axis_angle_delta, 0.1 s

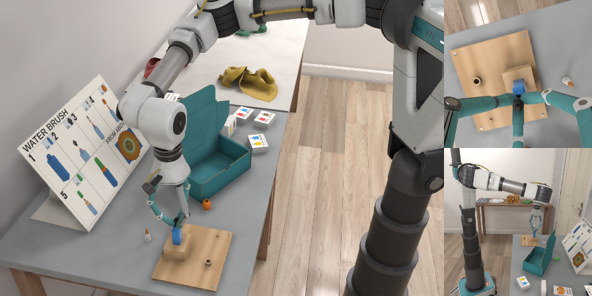R 521 -125 110, -2 2 -100, 30 -95 -2, 6, tips 0 -9 199, 9 5 198, -7 4 199. Base. Camera 601 629 893, -20 -78 -60, -97 25 0

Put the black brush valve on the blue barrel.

position: -0.1 0.0 0.3; rotation: -0.06 0.96 0.26 0.2; gripper: 0.0; thumb: 0.0 0.5 -0.1; index: -0.4 -0.3 -0.1; middle: 0.4 -0.1 -0.1
base: 0.0 0.0 0.0
